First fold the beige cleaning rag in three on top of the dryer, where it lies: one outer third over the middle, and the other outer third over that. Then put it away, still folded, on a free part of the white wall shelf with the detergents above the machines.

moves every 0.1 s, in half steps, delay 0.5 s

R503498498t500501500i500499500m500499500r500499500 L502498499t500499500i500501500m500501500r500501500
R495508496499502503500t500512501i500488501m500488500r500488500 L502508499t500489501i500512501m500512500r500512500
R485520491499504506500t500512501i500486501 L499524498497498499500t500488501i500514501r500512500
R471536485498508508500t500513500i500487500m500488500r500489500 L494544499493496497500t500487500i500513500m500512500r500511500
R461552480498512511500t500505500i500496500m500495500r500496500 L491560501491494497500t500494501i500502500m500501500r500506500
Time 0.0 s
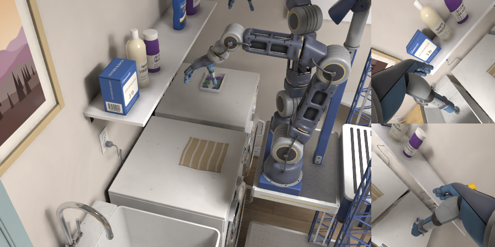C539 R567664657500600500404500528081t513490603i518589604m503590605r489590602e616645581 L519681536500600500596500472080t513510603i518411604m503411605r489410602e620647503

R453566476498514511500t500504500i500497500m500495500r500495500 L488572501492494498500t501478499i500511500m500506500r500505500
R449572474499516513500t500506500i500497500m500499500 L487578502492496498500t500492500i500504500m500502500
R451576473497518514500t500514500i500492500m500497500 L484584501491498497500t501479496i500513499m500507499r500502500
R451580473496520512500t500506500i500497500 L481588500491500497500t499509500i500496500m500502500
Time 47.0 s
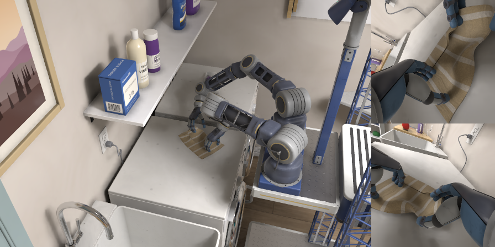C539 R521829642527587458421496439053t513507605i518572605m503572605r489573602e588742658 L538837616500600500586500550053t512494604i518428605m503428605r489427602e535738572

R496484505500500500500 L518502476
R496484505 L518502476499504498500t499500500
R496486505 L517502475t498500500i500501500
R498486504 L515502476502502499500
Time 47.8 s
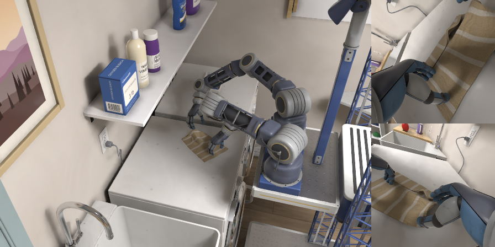C539 R519824645528587458421496439053t513507605i518572605m503572605r489572602e587739658 L543837608500600499589500545053t513493605i517427605m504428605r489427602e533735570

hold
R500504486511498502500
R496512472520498506500 Lm499500501
R495518463527498508500
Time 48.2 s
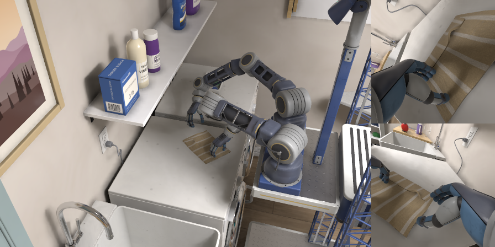C539 R518822645527587458421496439053t513507605i518572605m503572605r489572602e587739658 L545837605500600500590500544053t512493605i517428605m504428605r489427602e533734570

R496520462532496508500
R495520460533496507500
R495520460532496508500 Lt501500500
R499522465527496508500
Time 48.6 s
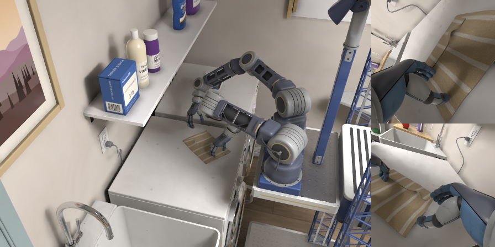C539 R518825642525591468421500438053t513507605i518572605m503572605r489572602e587735658 L545837605500600500590500544053t512493605i517428605m503428605r489427602e533734570

R500526474522498507500
R499524484514500503500
R501520490
R502510496503500501500
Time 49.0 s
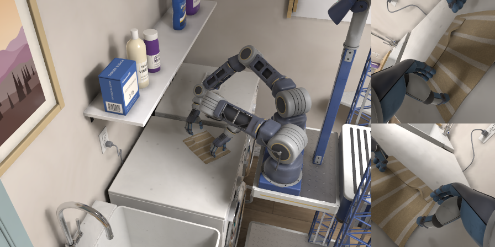C539 R516830634521597491423511437053t513507605i518572605m503572605r489572602e583726656 L545837605500600500590500544053t512493605i517428605m503428605r489427602e533734570

R502502499
R498500504
R497500509 Lm500499500
R496498512
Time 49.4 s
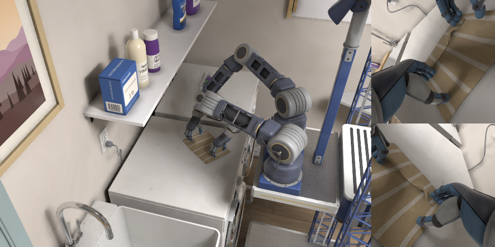C539 R516835632519598500423514438053t513507605i518572605m503572605r489572602e578724653 L545837605500600500590500544053t513493605i517428605m503428605r489427602e533734570

R494498513
R493498512m500501500
R494498509
R496498505
